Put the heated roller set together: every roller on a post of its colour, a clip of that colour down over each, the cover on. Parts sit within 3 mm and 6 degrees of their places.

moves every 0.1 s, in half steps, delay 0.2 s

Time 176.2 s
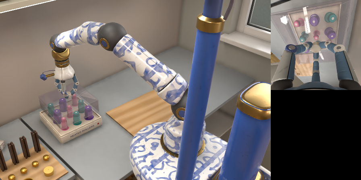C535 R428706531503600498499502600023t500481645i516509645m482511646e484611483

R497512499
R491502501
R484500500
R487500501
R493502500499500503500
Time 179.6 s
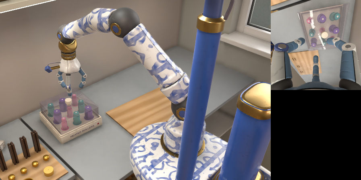C535 R435691523498600499499501600069t500457647i537521646m463521646e495595476

hold
hold
hold
hold
hold
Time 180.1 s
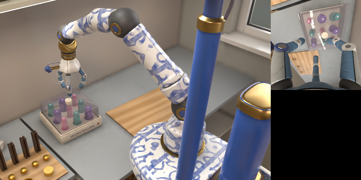C535 R435691523498600499499501600069t500457647i537521646m463521646e495595476

hold
hold
hold
hold
hold
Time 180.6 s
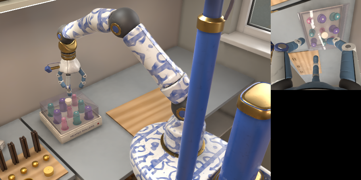C535 R435691523498600499499501600069t500457647i537521646m463521646e495595476

done
